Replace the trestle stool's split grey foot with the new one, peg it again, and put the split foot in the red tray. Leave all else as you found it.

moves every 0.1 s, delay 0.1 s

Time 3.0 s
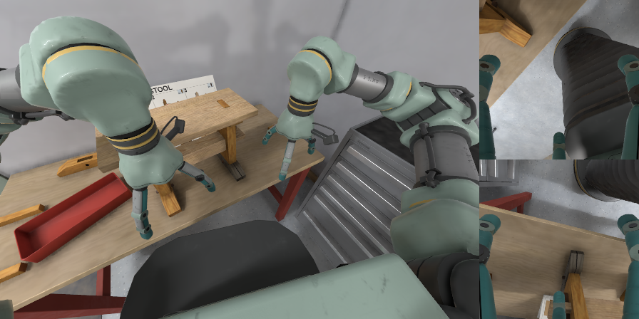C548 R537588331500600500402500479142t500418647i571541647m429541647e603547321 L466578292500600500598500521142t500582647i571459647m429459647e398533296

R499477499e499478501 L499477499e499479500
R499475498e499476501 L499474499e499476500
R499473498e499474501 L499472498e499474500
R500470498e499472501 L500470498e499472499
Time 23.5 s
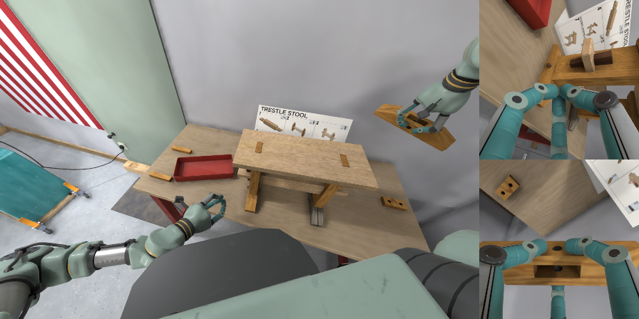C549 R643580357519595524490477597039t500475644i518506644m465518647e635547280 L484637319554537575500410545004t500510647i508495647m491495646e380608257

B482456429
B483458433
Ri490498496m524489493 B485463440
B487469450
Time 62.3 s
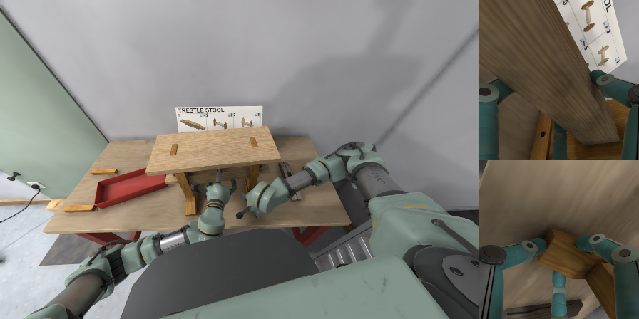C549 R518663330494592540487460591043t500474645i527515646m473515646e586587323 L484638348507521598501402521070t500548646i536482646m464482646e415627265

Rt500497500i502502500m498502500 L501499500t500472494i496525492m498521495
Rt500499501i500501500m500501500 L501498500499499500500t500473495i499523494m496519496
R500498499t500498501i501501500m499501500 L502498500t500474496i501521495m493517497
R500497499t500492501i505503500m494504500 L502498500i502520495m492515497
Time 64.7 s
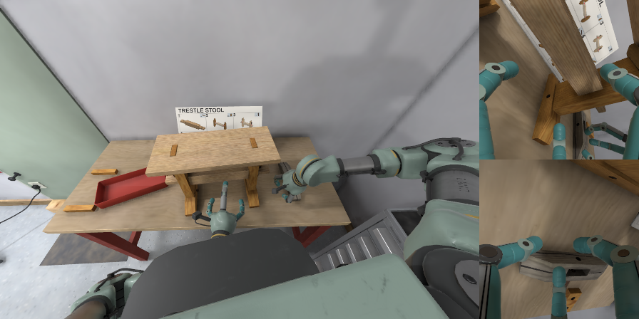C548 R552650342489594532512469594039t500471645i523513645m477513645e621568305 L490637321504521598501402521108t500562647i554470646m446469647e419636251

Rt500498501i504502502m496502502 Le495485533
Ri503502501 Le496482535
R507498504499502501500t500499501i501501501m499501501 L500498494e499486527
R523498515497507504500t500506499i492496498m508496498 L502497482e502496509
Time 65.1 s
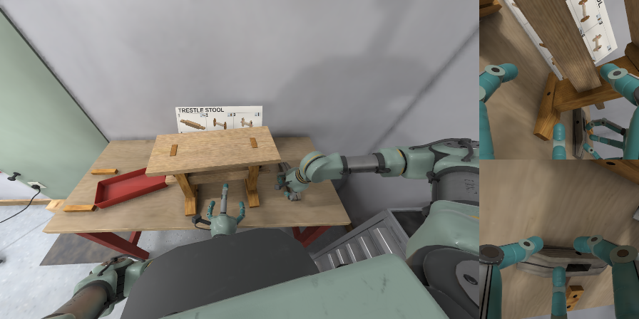C548 R553650343489594532513469594044t500469646i526515646m474515646e622568304 L490637320504520598500402520108t500562647i554469646m446469647e418632259

R539499527495511507500t500504500i496498500m504498500 L503497476
R549501533494514509500t500504501 L502498481
R551503533494514509500t500503501i499499501m501499501
R549506530494513508500t500504501
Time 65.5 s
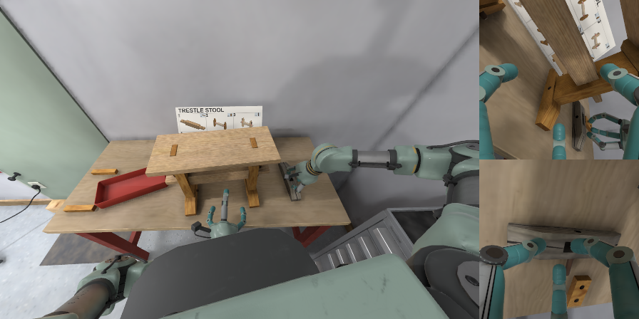C548 R565651351485595528526477594035t500474647i521513646m479513646e626566299 L491637315503521598501402521108t500562647i554469646m446469647e419632260

R544508526495511507500t500504499i495497499m505497499 L499499499
R537508520496509506500t500503500i499499500m502499500
R528506513497506504500t500505498i495497498m505497498
R517503507t500510496i489494495m511493495
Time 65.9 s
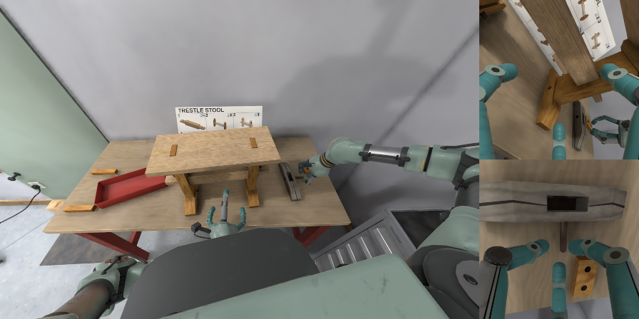C548 R580654360481595524540485591027t500478646i518511646m482511646e628565295 L490637314503521598501402521108t500562647i554469646m446469647e419632259

Rt500501500i499499500m502499500
Rt500504499i495497498m505497498
Rt500495502i506504503m494504503
hold
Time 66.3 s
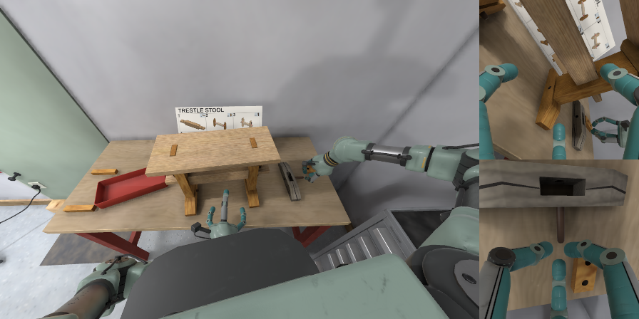C548 R583655361480595523541487590015t500483645i513507644m487507644e629565295 L490637314503521598501402521108t500562647i554469646m446469647e419632259

Ri505503503
Rt500498501
R498499498 L499499499
L499500499
hold
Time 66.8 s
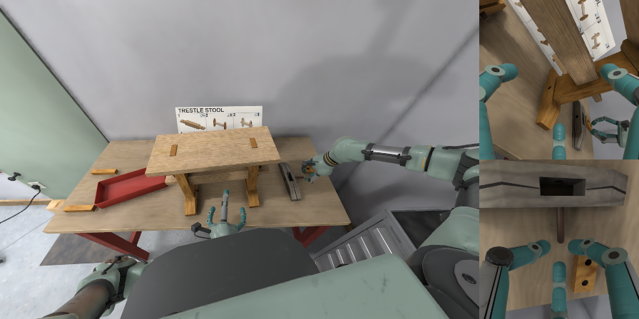C548 R583655361480595523541486590026t500479646i518511647m483510646e628565295 L490637314503521598501402521108t500562647i554469646m446469647e419632259

R498499499
hold
R499499499
L499499499
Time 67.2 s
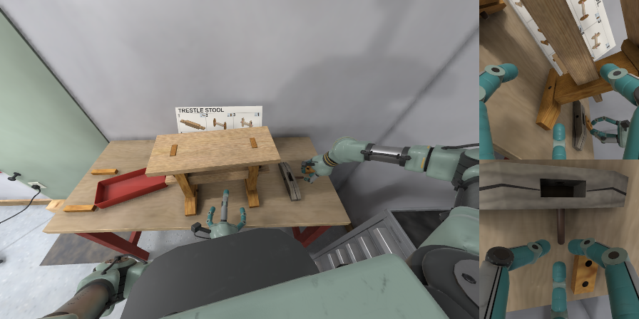C548 R582655361480595523541486590026t500479646i518511647m482510646e628566295 L490637314503521598501402521108t500562647i554469646m446469647e419632259

Ri499499499
R499502500t500501500i499499500
R498506502t500502500i498499500m501499500
R497511504500499500500t500503499i496498499m503498499
R496514505501498500500t500502500i498499500m501499500e491506511
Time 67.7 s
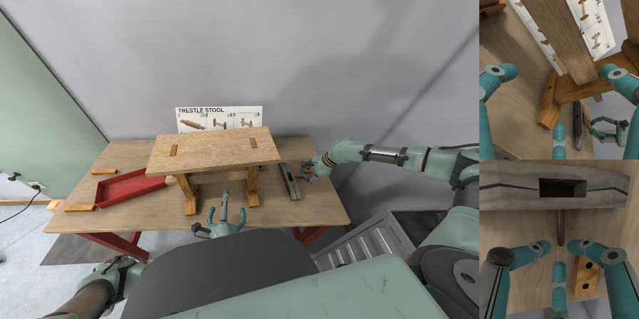C548 R582657362480595523541487590022t500481646i516510647m483510646e627567296 L490637314503521598501402521108t500562647i554469646m446469647e419632259

R496514505t500502499i497498498m502499499
R496513504t500501501i500500501m501500501
R497510503500499500500t500501499i497498499m502499499
R498507501t500503499i496497498m504498498
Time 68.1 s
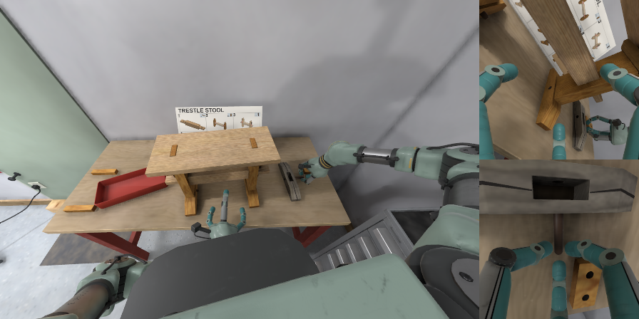C548 R581662364479595523539486591019t500483646i515508646m485509646e625569299 L490637314503521598501402521108t500562647i554469646m446469647e419632259

R498504500t500500501i501500500m500500501
Rt500499501
Rt500499500i500500501m499500500
Rt500504498i494497498m505497498
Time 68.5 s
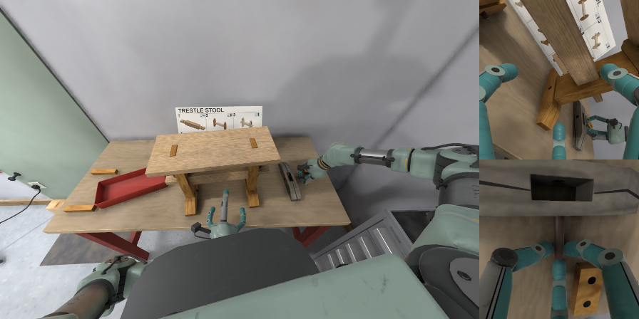C548 R581664364479595523539486591018t500483647i514508646m485509647e624569300 L490637314503521598501402521108t500562647i554469646m446469647e419632259

hold
Rt500503501i497499501m502499501
Rt500497501i503501501m501499502
Rm501499502
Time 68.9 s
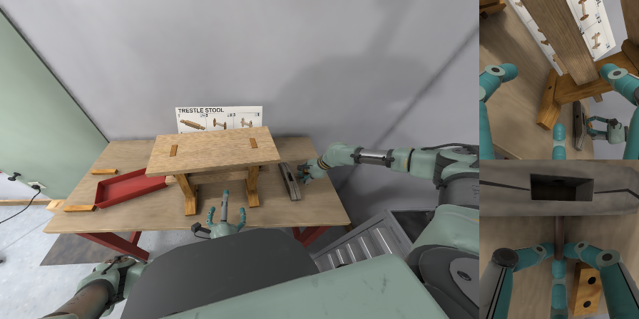C548 R581664364479595523539486591012t500485646i512507646m489507646e624569300 L490637314503521598501402521108t500562647i554469646m446469647e419632259

Rm503498501
Rm505497500
Rt500501500i499500500m502499499
Rt500504499i495497498m505497497
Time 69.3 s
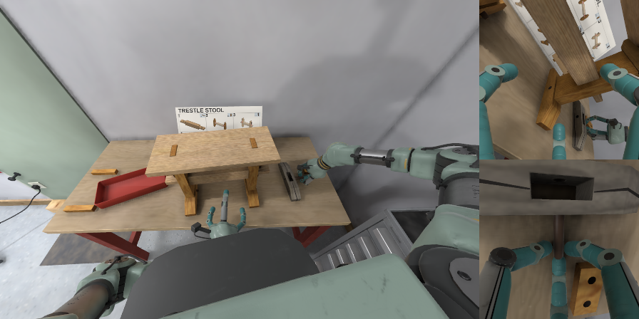C548 R581664364479595523539486591014t500482646i514508646m491505647e624569300 L490637314503521598501402521108t500562647i554469646m446469647e419632259

Rt500505498i494497497m505497496
hold
R501498499t500502499i498498499m502499499
R504498499
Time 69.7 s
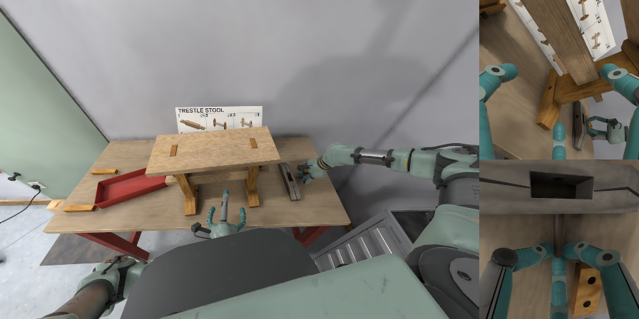C548 R581664364479595523539486591007t500484646i511507645m494503645e624569300 L490637314503521598501402521108t500562647i554469646m446469647e419632259

R507498500
R510498500m501500500
R511495500
R510488500
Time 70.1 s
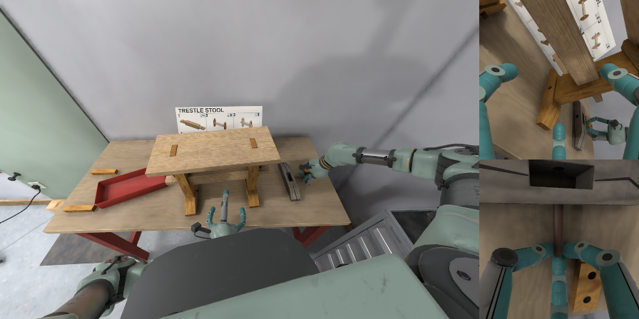C548 R583664364479595523539486591008t500484646i511507645m494504645e625569299 L490637314503521598501402521108t500562647i554469646m446469647e419632259

R505480499501500500500
R498473498502500500500
R487472494505500500500
R474478489509501499500
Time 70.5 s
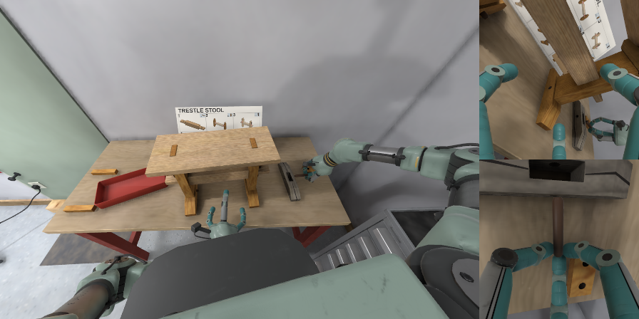C548 R585658364479595524539485591008t500484646i511507645m494504645e627567297 L490637314503521598501402521108t500562647i554469646m446469647e419632259

R462486485513501499500
R452493481517501500500
R446497479519500501500t500502499i498497499m501499499
R442498478520500501500
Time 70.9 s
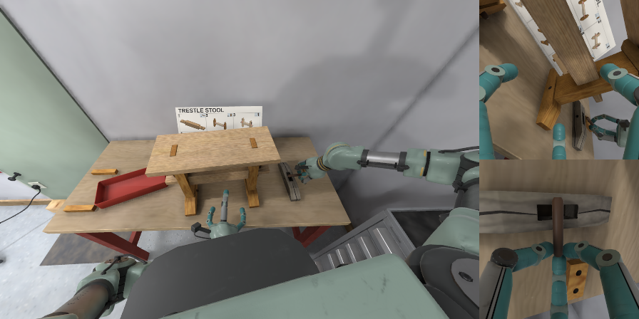C548 R573654360481590538540471587008t500484646i511507645m494504645e629566295 L490637314503521598501402521108t500562647i554469646m446469647e419632259

R442499479520500501500
R445500480520501501500m500499500e482534512
R451505482518501502500e479535513
R460511485515501502500
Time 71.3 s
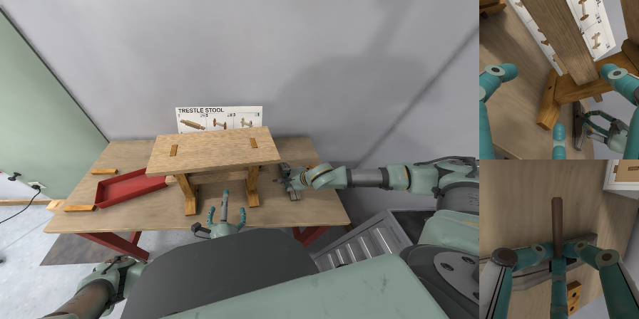C548 R555654354481580557539453579008t500484646i511506646m494503645e625575297 L490637314503521598501402521108t500562647i554469646m446469647e419632259

R470516488512501501500
R479519491508500501500
R487516494506500500500
R493510496503500500500
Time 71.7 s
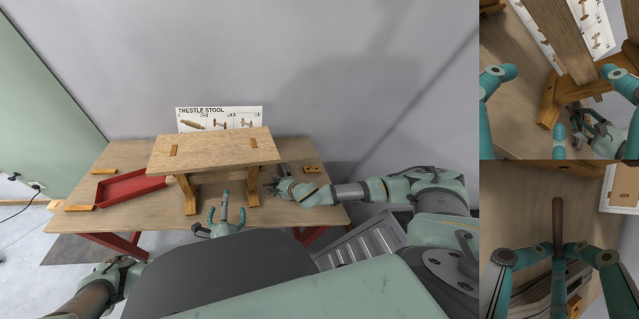C548 R544660351480571567541443572008t500484646i511506646m494503645e618588299 L491637314503521598501402521108t500562647i554469646m446469647e419632259

hold
hold
hold
R497499502
R494500506
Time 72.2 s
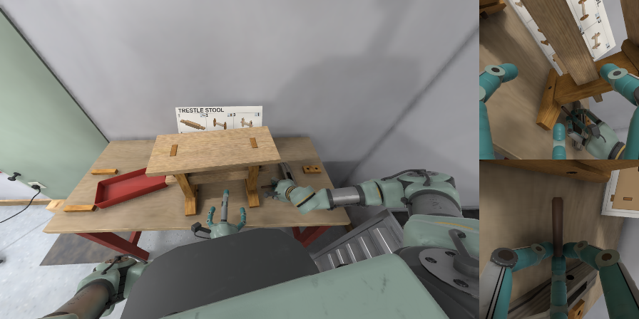C548 R544661351480570568541443571008t500484646i511506646m494503645e618589299 L491637314503521598501402521108t500562647i554469646m446469647e419632259

R490501511
R488502513500501500500
R487502512
R487501509
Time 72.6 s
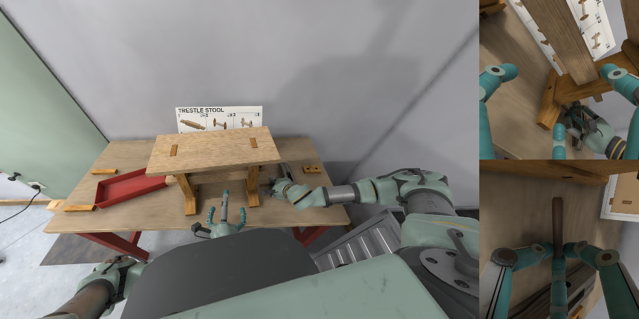C548 R541662354480570568541443571008t500484646i511506646m494503645e615590301 L491637314503521598501402521108t500562647i554469646m446469647e419632260

R489500505
R490500502
R492499500e493501506
R492499498e494501506
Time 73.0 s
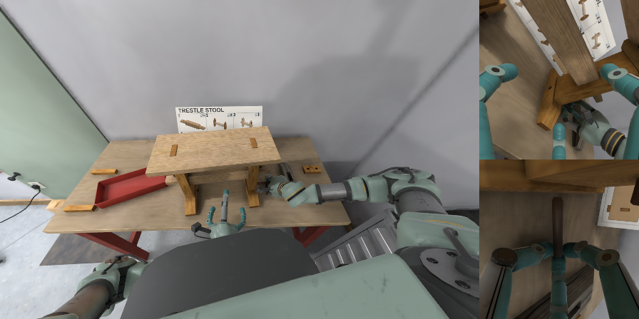C548 R538663356481570568541443571008t500484646i511506646m494503645e612592304 L491637314503521598501402521108t500562647i554469646m446469647e419632259

R492498498
R492498498t500503499i498497498m500501500
R491498498
R490498498
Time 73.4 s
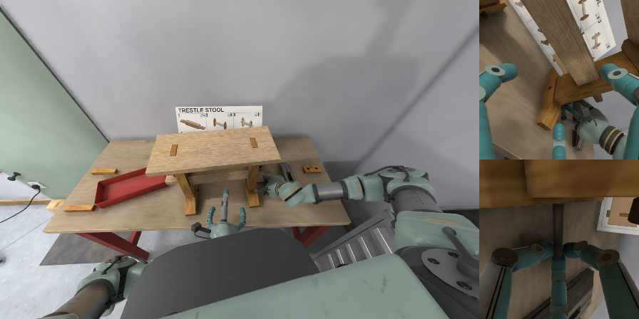C548 R535663356481570568541443571008t500484646i511506645m494503645e609593305 L491637314503521598501402521108t500562647i554469646m446469647e419632259

R490499497i498497499m502499499
R492499498
R495499498
Rm501500500
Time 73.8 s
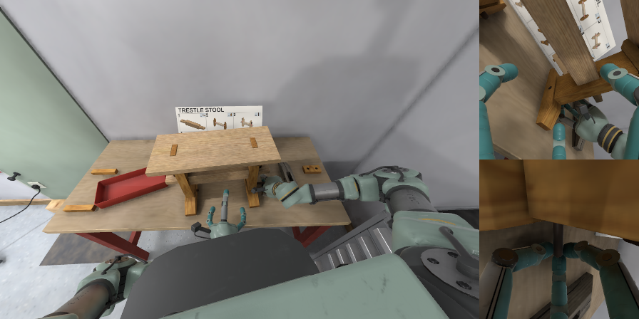C548 R532663356481570568541443571008t500484646i511506645m494503645e608594306 L491637314503521598501402521108t500562647i554469646m446469647e419632259

hold
hold
Rt500501500i499498500
Rt500500499i499500500m500500499
Rt500498500i501501500m499501500
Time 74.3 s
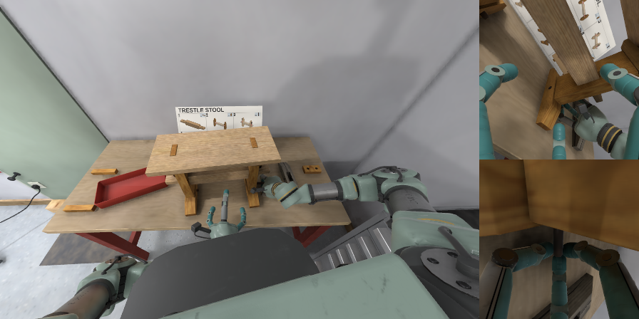C548 R532663356481570568541443571008t500484646i511506646m494504645e607594306 L491637314503521598501402521108t500562647i554469646m446469647e419632259

R499498499m498501500
hold
Ri501500500
hold
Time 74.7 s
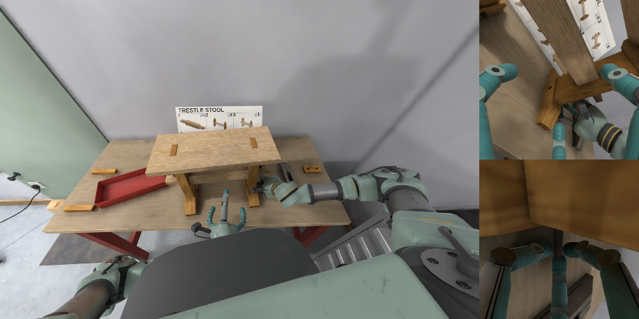C548 R532663356481570568541443571011t500482646i512507646m493505645e607594306 L491637314503521598501402521108t500562647i554469646m446469647e419632259

Rt500501500i501500500m494503500
R502499500499498502500t500502501m495503501
R507500501498494506500m495503501
R512500502497491509500t500499500m499500501
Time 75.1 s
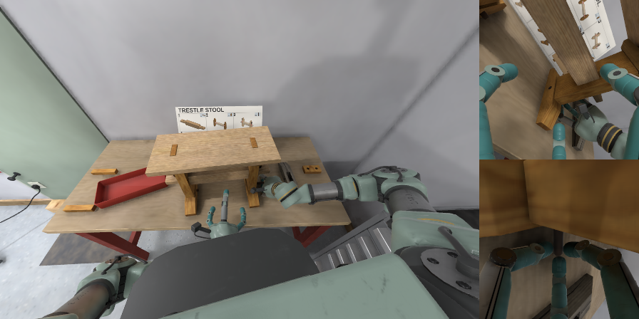C548 R532663356479571568541444572014t500483646i513507646m488507646e609593306 L491637314503521598501402521108t500562647i554469646m446469647e419632259

R515500502496488511500t500507497i491495496m509495496
R513499501496488511500t500516491i480488488m521488487
R509499500497489510500t500525485i470483476m530482475
R504499499498491508500t500497503i504503504m497502504
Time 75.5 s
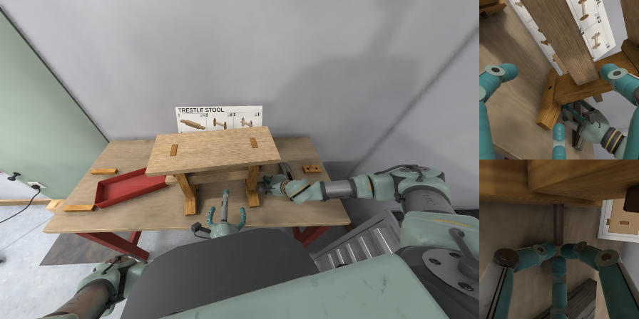C548 R536663357463570561538451579000t500491643i506502642m495502642e617587301 L491637314503521598501402521108t500562647i554469646m446469647e419632260

R500499499499493507500t500497504i502503504m498502504
R496498498499495505500i502503504
R492498498500497503500t500502501i498500501m502500501
R489498497500498502500t500505500i497498500m504498500e494502505
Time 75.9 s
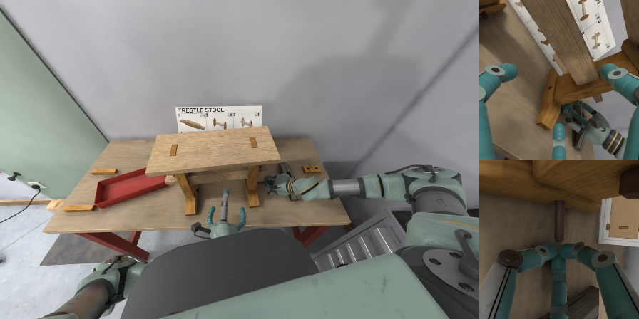C548 R536663356453568557535455582004t500488647i508505646m493504646e619586300 L491637314503521598501402521108t500562647i554469646m446469647e419632259

R485499497t500505500i496498500m504498500e492503507
R484499496t500505500i496498500e490504508
R483498496t500508496i491495495m510494494
R484498497t500518489i478488484m522487483
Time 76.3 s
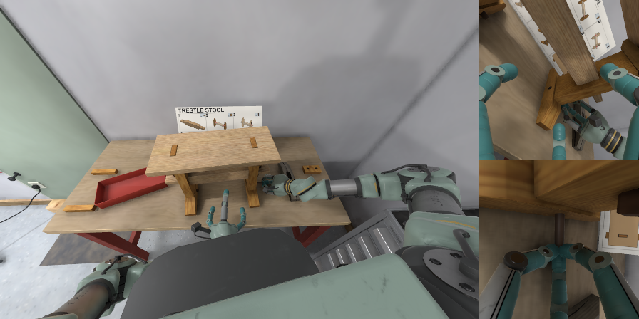C548 R532663356451567556535456583000t500492647i507504647m494504648e617587302 L491637314503521598501402521108t500562647i554469646m446469647e419632259

R485498497t500517490i479488485m522487484
R487498498t500518489i477487483m524486482
R490499498t500521487i474485479m527484478
R493499498t500523484i471483475m530483474
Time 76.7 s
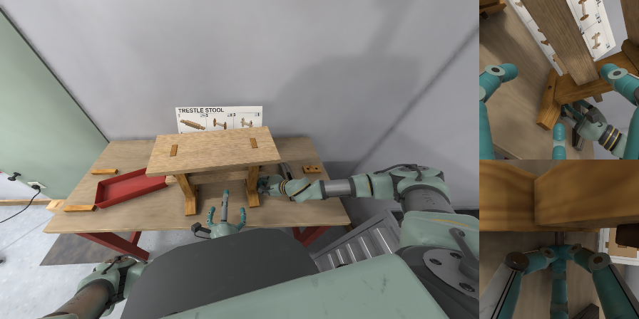C548 R527663355451567556535456583000t500494646i506503646m495503647e614589303 L491637314503521598501402521108t500562647i554469646m446469647e419632259

Rt500526482i468482471m533481470
R500497498t500523484i471483474m530483473
R504496498t500513492i483490487m518490486
R509494498t500499498i499500497m501500497
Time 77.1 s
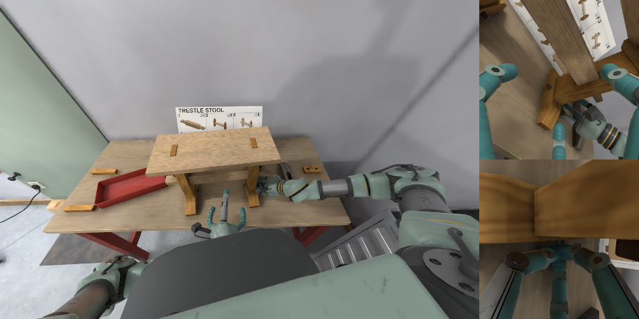C548 R526663355451567556535456583000t500494646i505503646m495503647e613590304 L491637314503521598501402521108t500562647i554469646m446469647e419632259

R512492498t500494500i505503500m494503500
R514492498t500493500i506504500m493504500
R513492498i505503501
R510494498t500497501
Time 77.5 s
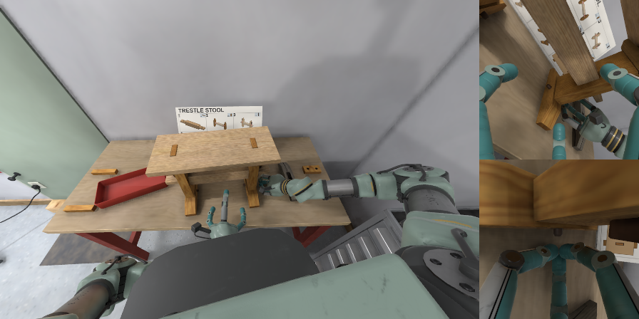C548 R529662355451567556535456583005t500489646i509505646m491505646e616588302 L491637314503521598501402521108t500562647i554469646m446469647e419632259

hold
hold
R500498499
hold
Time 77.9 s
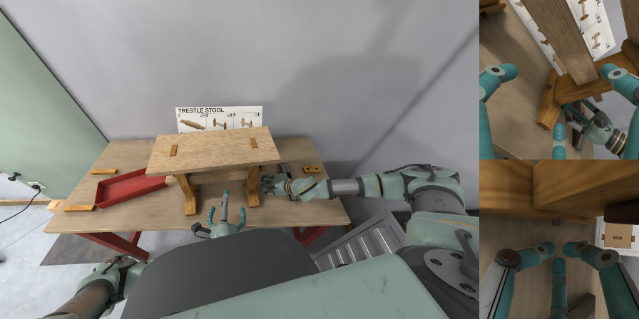C548 R532660354451567556535456583012t500486647i512507646m488507647e618586301 L491637314503521598501402521108t500562647i554469646m446469647e419632259

hold
hold
hold
R500498499
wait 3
R503496499499501498500t500498500i502501500m499501500
R506493498497503496500t500496500i504502500m497502500
R510489498495504494500
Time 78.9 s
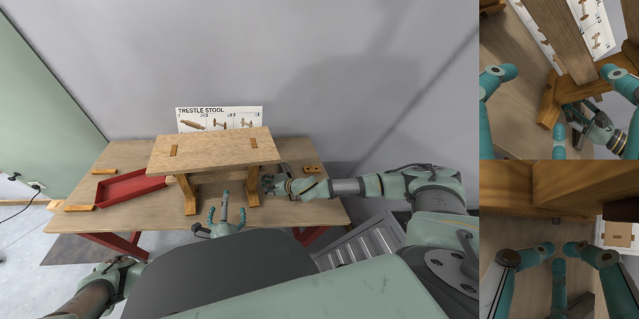C548 R533660355453568556535456583015t500484647i513507646m487508647e618585301 L491637314503521598501402521108t500562647i554469646m446469647e419632259

R512487497493505493500t500497500i503502500m497502500e500479510
R515485497492505492500t500496500i504502500m496502500
R515484496492506491500i503502500
R516484497492506490500t500495500i505503500m495503500
